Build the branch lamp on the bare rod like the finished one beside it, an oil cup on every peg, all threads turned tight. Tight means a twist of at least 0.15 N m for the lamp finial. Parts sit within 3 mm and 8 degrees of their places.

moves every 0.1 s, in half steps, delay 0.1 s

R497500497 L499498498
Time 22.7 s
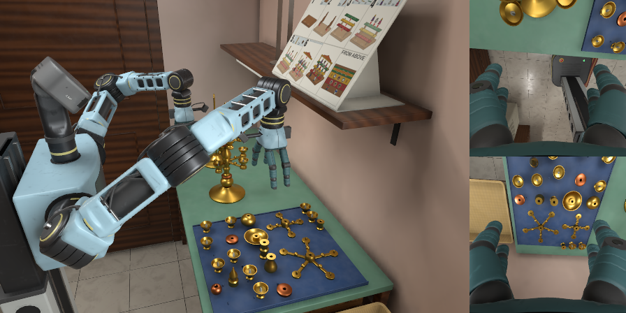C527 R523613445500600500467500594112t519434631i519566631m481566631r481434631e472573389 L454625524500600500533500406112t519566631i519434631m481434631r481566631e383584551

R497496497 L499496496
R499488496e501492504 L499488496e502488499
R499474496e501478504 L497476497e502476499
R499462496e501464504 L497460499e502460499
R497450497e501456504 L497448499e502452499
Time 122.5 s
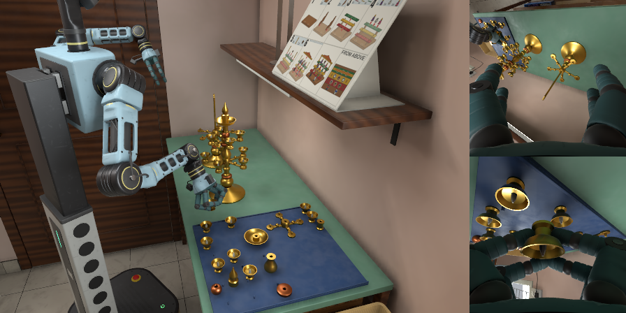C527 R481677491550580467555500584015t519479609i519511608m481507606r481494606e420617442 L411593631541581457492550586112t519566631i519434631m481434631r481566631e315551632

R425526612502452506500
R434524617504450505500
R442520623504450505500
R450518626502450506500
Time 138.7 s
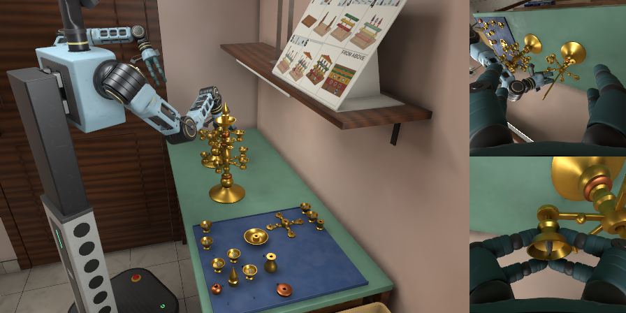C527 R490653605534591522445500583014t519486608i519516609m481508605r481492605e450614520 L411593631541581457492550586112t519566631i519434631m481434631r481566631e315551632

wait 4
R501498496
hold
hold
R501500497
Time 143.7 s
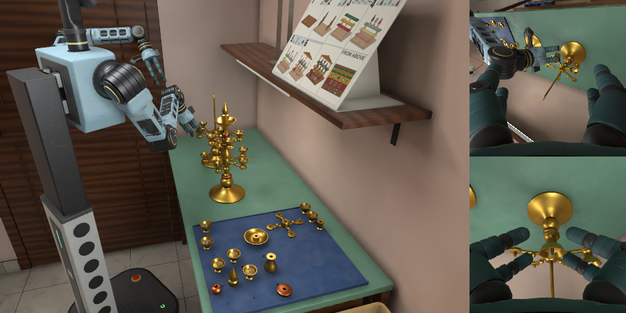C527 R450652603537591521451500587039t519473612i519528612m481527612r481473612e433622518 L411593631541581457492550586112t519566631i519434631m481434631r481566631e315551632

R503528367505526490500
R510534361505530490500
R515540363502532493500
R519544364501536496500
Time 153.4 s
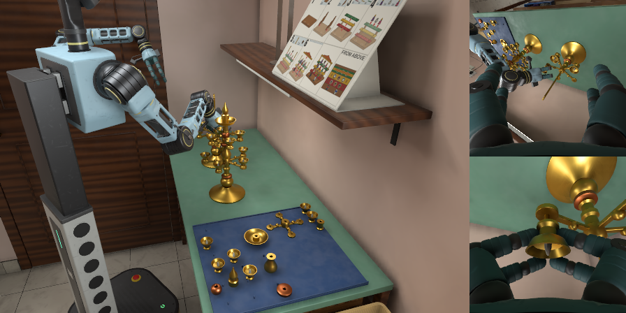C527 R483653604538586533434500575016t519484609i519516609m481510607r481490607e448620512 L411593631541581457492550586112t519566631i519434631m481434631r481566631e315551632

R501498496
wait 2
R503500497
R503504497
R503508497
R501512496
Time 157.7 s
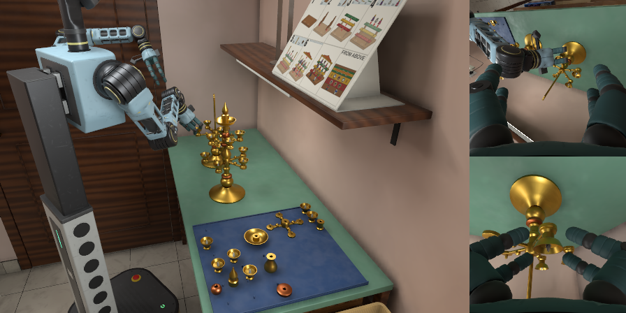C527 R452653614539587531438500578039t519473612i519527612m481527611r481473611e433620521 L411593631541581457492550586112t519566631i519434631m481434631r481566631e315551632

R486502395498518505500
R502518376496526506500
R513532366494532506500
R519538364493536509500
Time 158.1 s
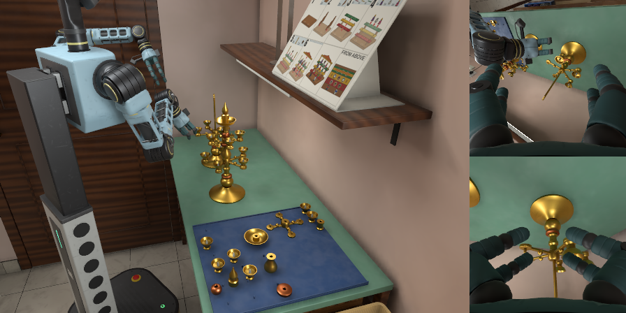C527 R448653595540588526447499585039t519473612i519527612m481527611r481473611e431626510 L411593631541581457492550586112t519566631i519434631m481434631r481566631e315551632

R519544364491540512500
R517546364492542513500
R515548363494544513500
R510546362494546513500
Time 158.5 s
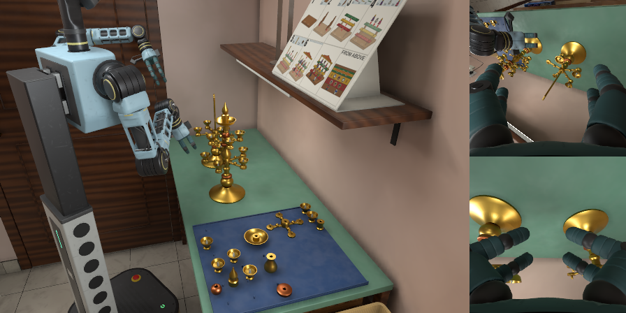C527 R450660572538591514467499594039t519473612i519527612m481527611r481473611e429631493 L411593631541581457492550586112t519566631i519434631m481434631r481566631e315551632

R508546361494548513500
R505542360496548512500
R505540360496548508500
R506534358499548503500e453474393
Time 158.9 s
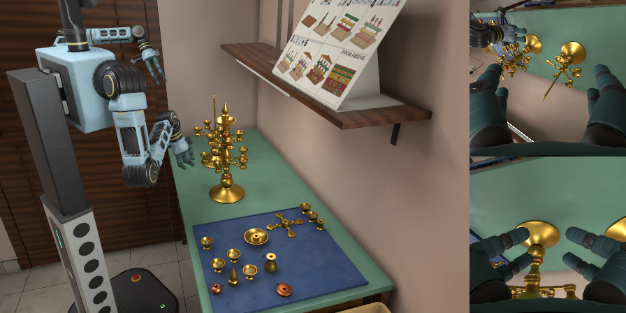C527 R451667552534594504490499599039t519473612i519527612m481527611r481473611e424631475 L411593631541581457492550586112t519566631i519434631m481434631r481566631e315551632

R511528358499548496500
R517522358497548491500
R526518359496548489500
R539514361495548487500
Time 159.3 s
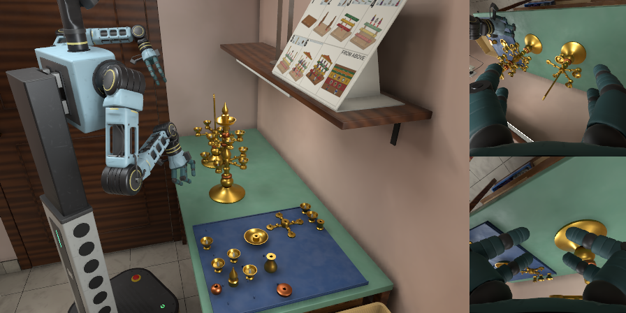C527 R453672525534594493521500598039t519473612i519527612m481527611r481473611e416626457 L411593631541581457492550586112t519566631i519434631m481434631r481566631e315551632

R554512366497548491500
R562512370496550495500
R562512370497550497500
R556512365496550495500
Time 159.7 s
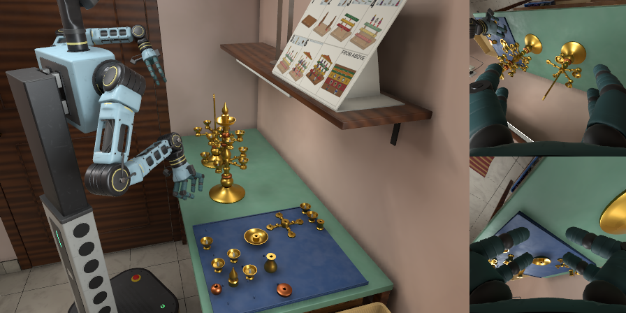C527 R461674503534592482548500588039t519473612i519527612m481527611r481473611e412618444 L411593631541581457492550586112t519566631i519434631m481434631r481566631e315551632

R546512362493548492500
R537514361490546489500
R529522368487542488500
R525530379487536488500
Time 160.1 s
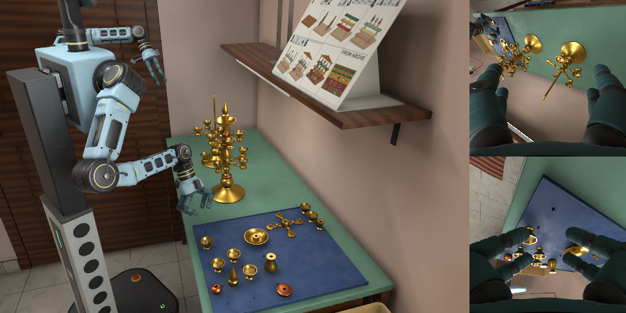C527 R469677480531590470570500572039t519473612i519527612m481527611r481473611e407612438 L411593631541581457492550586112t519566631i519434631m481434631r481566631e315551632

R523534405490526491500
R520532431494516494500
R514522463
R505512483
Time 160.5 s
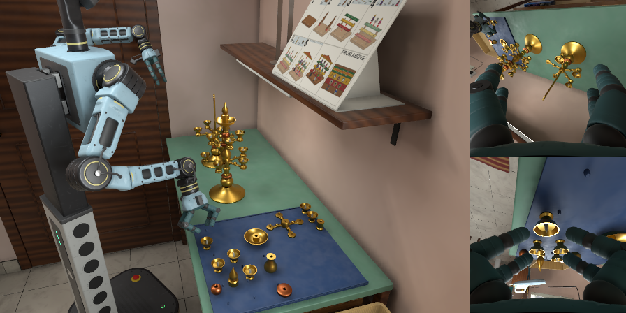C527 R472681465530587461579500561039t519473612i519527612m481527611r481473611e403610436 L411593631541581457492550586112t519566631i519434631m481434631r481566631e315551632

hold
hold
hold
hold
hold
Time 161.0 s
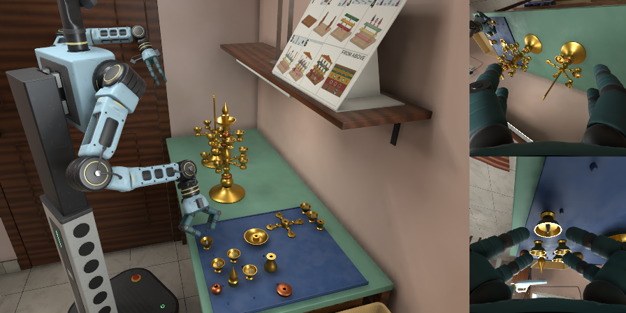C527 R473683464530587460580500560039t519473612i519527612m481527611r481473611e403610436 L411593631541581457492550586112t519566631i519434631m481434631r481566631e315551632

hold
R500500500
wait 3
R504510492
R509522484t500502499i500497499m500497499r500503499
R517534475t500501498i500499499m500500499r500500499
R520540472t500501499i500497499m500497499r500503499
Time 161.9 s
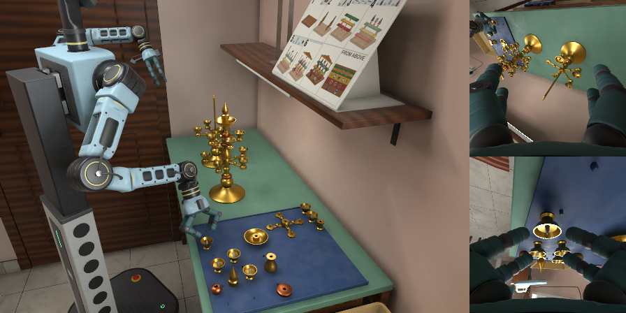C527 R474684463530587460580500560038t519473612i519527612m481527611r481473611e404610437 L411593631541581457492550586112t519566631i519434631m481434631r481566631e315551632

R522540471t500499500i500501500m500501500r500499500
R520536474t500499500i500501500
R515530478
R511522483
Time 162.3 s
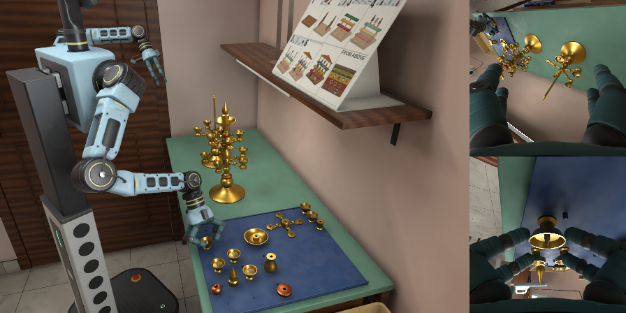C527 R477691459530587460580500560036t519473611i519526611m481525611r481475611e406611437 L411593631541581457492550586112t519566631i519434631m481434631r481566631e315551632

R505512490
hold
hold
hold
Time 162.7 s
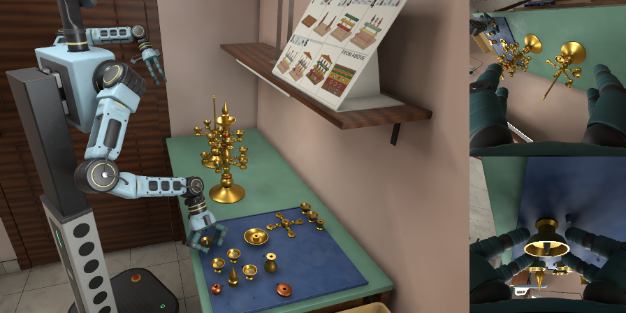C527 R479694456530587460580500560037t519473611i519527611m481526611r481474611e408612437 L411593631541581457492550586112t519566631i519434631m481434631r481566631e315551632

R498500501500498500500t500503498i500497498m500497498r500503498
R498502501
R498502501500496500500t500504498i500497498
Rt500505499i500496499m500496499r500504499
R499500498500496500500t500505500i500495500m500495500r500505500
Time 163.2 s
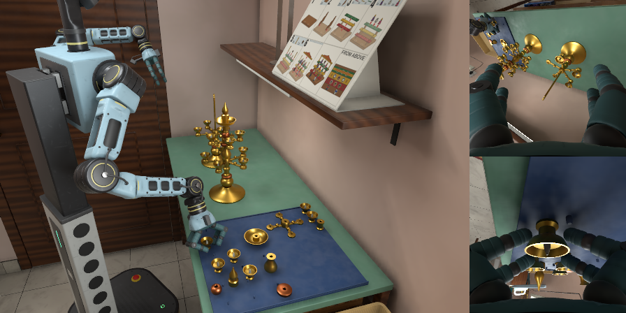C527 R479694457531587460579500561032t519476609i519524609m481524609r481476609e408612437 L411593631541581457492550586112t519566631i519434631m481434631r481566631e315551632

R499498498500496500500t500505500i500495500m500495500r500505500
Rt500505500i500495500m500495500r500505500
R500500500500496500500t500505500i500495500m500495500r500505500
R500500500t500505500i500495500m500495500r500505500
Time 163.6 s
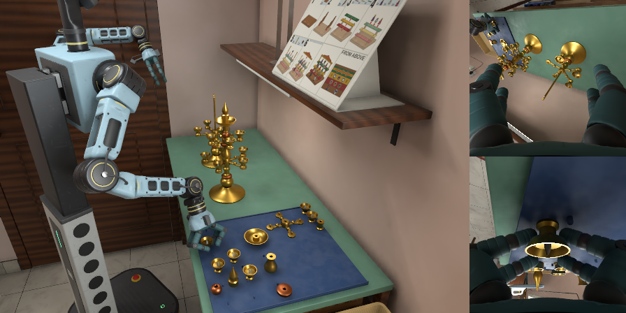C527 R479694456531587461578500563021t519482609i519519609m481519609r481481609e408611437 L411593631541581457492550586112t519566631i519434631m481434631r481566631e315551632

Rt500501500i500499500m500495500r500505500
Rt500499500i500501500m500495500r500505500
Rm500495500r500505500
Rt500503499i500496498m500499499r500501499
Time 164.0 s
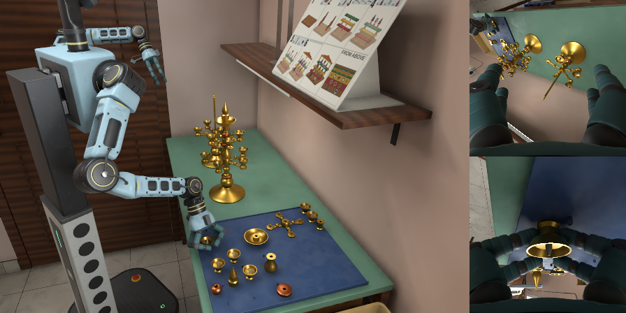C527 R479694457532587461577500564017t519484609i519518610m481514609r481486609e408611437 L411593631541581457492550586112t519566631i519434631m481434631r481566631e315551632

R499496498t500505497i500493496m500498497r500502497
R499478498t500506497i500491495m500497496r500503496
R501458502
R508442516499496498500m500497498r500503498
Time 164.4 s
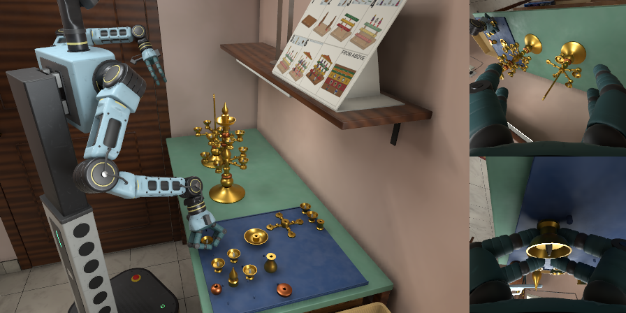C527 R479693457532587461577500564015t519486609i519516609m481511607r481489607e408611436 L411593631541581457492550586112t519566631i519434631m481434631r481566631e315551632

R515436535499492498500
R523444564497482497500m500499500r500501500e531506497
R524456591497474497500
R518472615497464497500
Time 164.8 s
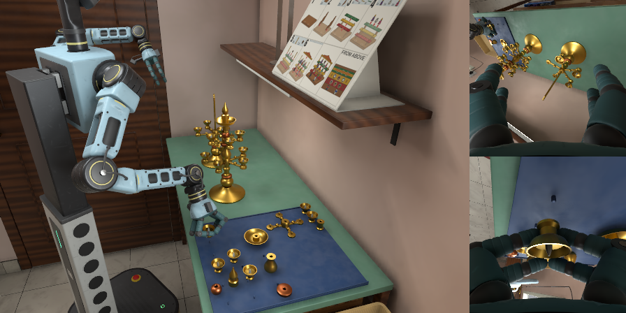C527 R481683462534586462574500567014t519486608i519516609m481508605r481492605e409610435 L411593630541581457492550586112t519566631i519434631m481434631r481566631e315551632

R502484625497460497500
R482494628499456498500
R464502625499454498500
R450506622502452499500
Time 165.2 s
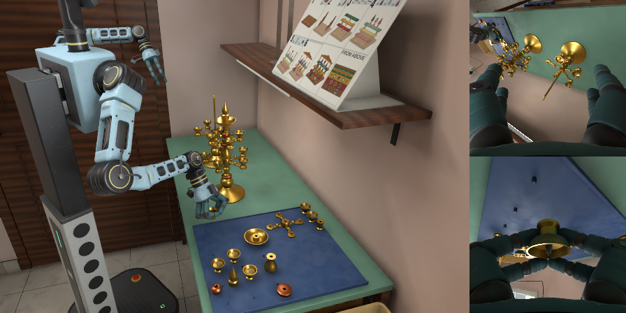C527 R483680482544584469557501582014t519486608i519516609m481508605r481492605e416615439 L411593631541581457492550586112t519566631i519434631m481434631r481566631e315551632

R443510620503452501500
R438512618503452503500
R436516617501452504500
R436520617502452506500
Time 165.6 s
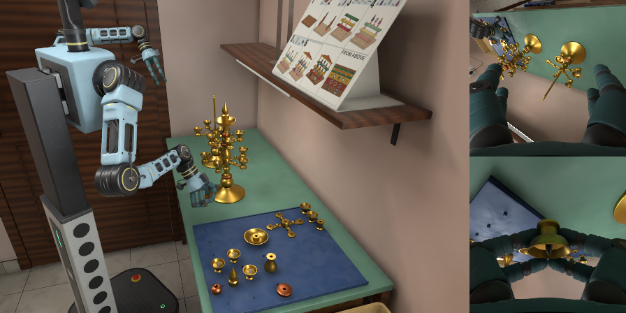C527 R475681504551584482533500595014t519486608i519516609m481508605r481492605e419619444 L411593631541581457492550586112t519566631i519434631m481434631r481566631e315551632

R438522618503454508500
R443524618503454509500
R448524621501454510500
R455520624502456512500
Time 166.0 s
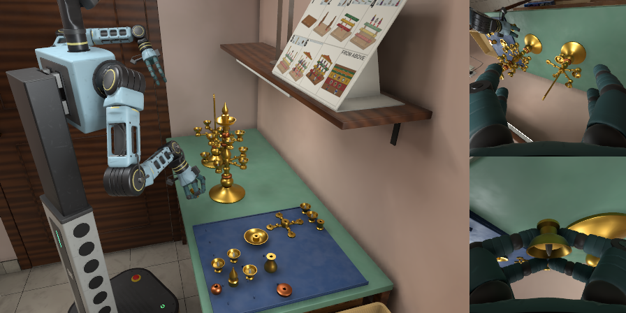C527 R464685524551586496506501600014t519486608i519516609m481508605r481492605e420624453 L411593631541581457492550586112t519566631i519434631m481434631r481566631e315551632

R462514626500458513500
R469502628501460510500
R474488628500464506500
R481466626503470501500
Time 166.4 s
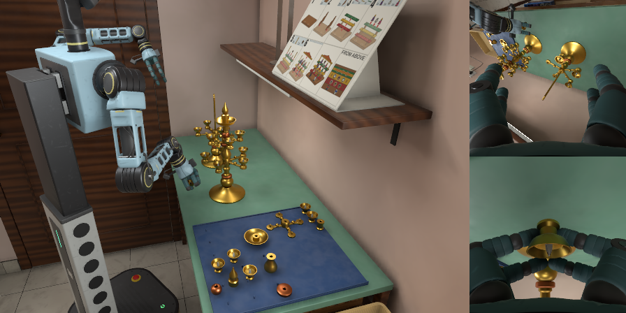C527 R458687546545589508481501598014t519486608i519516609m481508605r481492605e423630466 L411593631541581457492550586112t519566631i519434631m481434631r481566631e315551632

R486446620503476497500
R493428611504482492500
R501416604506484492500
R515408596506484492500
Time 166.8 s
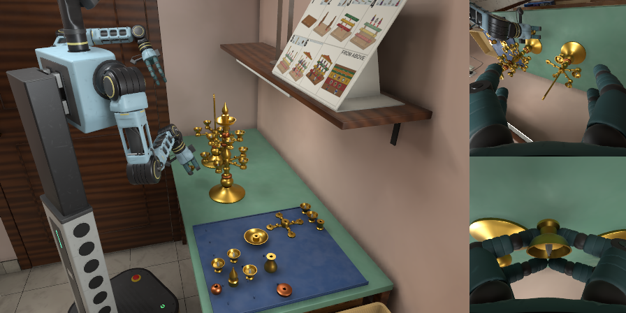C527 R455680568545588515466501594014t519486608i519516609m481508605r481492605e426632483 L411593631541581457492550586112t519566631i519434631m481434631r481566631e315551632

R526406591506482492500
R544408582504478494500
R557412577503472497500
R575420573502466499500
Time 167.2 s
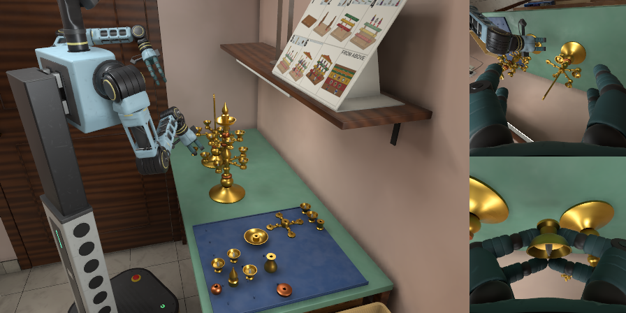C527 R459664584547586522457501590014t519486608i519516609m481508605r481492605e430630496 L411593631541581457492550586112t519566631i519434631m481434631r481566631e315551632

R583432570501464502500
R579452565499468503500
R563472558499474504500
R539494543499482503500
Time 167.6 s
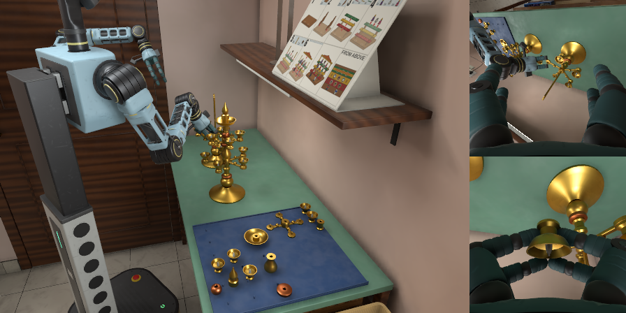C527 R472652597541586530440501580014t519486608i519516609m481508605r481492605e440625507 L411593631541581457492550586112t519566631i519434631m481434631r481566631e315551632

R520510527
hold
hold
R499502496
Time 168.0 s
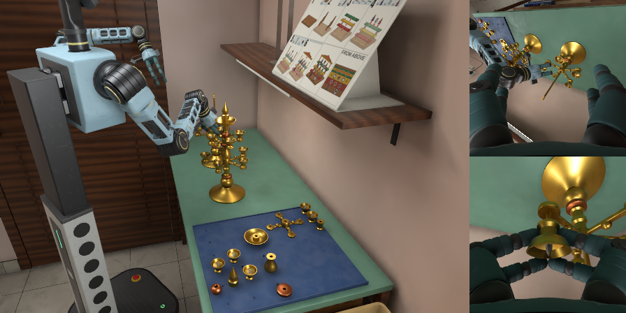C527 R478653603538587532434501575014t519486608i519516609m481508605r481492605e444622512 L411593631541581457492550586112t519566631i519434631m481434631r481566631e315551632

hold
hold
R501504497
R502506499
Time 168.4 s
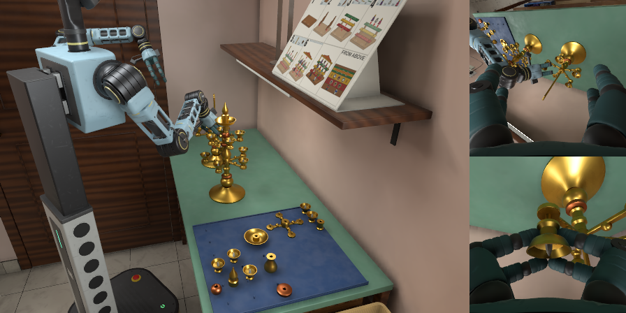C527 R478653603538587533434500575014t519486608i519516609m481508605r481492605e444622511 L411593631541581457492550586112t519566631i519434631m481434631r481566631e315551632

R502510499
R499512498
R499514498
R499514496
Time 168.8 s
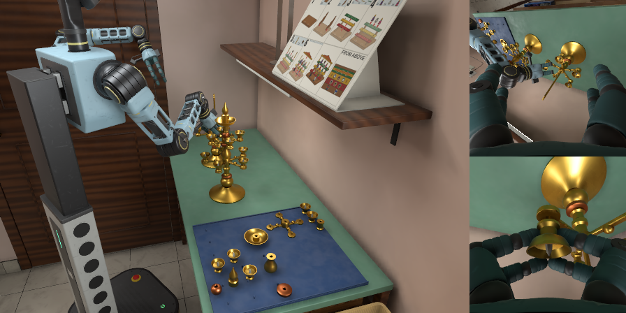C527 R478655604538587533434501575014t519486608i519516609m481508605r481492605e444622511 L411593631541581457492550586112t519566631i519434631m481434631r481566631e315551632

R501512497
R501508496
hold
hold
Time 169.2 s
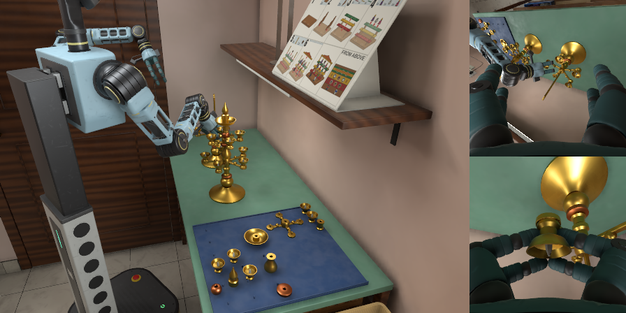C527 R478657604538587533434501575014t519486608i519516609m481508605r481492605e443622511 L411593631541581457492550586112t519566631i519434631m481434631r481566631e315551632

hold
R483500500
R465500504
R447500513
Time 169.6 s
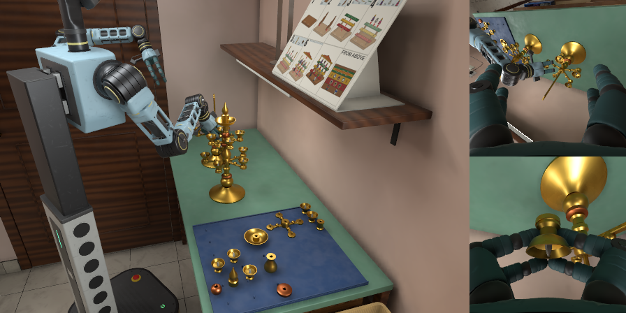C527 R477657604538587533434500575014t519486609i519516609m481508605r481492605e443622511 L411593631541581457492550586112t519566631i519434631m481434631r481566631e315551632

R440500522
R439502532
R444500539
R455500540
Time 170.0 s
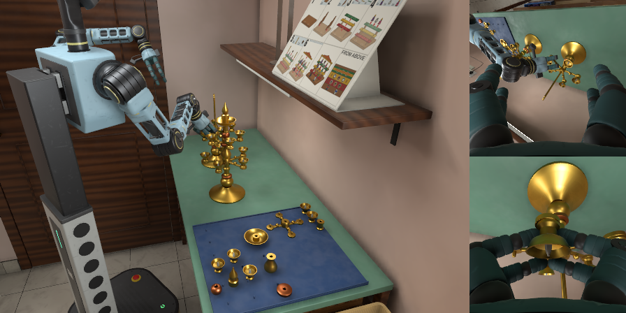C527 R467657608538587533434501575014t519486608i519516608m481508605r481492605e439623514 L411593631541581457492550586112t519566631i519434631m481434631r481566631e315551632

R469500532
R481500519
hold
hold
